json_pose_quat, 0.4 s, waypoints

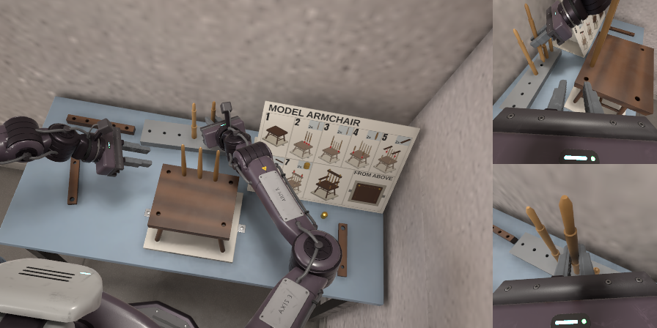R 702 81 139, 55 59 -59, 74 -68 0, 11. L 483 164 219, 47 -67 -58, -82 -58 0, 27. Base. Camera 99 -167 1191, 44 9 -89, 39 -91 10
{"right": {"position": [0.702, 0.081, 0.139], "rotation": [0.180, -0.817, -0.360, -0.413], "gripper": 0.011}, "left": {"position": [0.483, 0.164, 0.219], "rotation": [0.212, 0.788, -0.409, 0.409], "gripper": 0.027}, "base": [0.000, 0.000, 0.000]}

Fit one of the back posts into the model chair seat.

{"right": {"position": [0.646, -0.030, 0.212], "rotation": [0.161, -0.834, -0.315, -0.424], "gripper": 0.000}, "left": {"position": [0.483, 0.163, 0.220], "rotation": [0.211, 0.788, -0.410, 0.409]}}
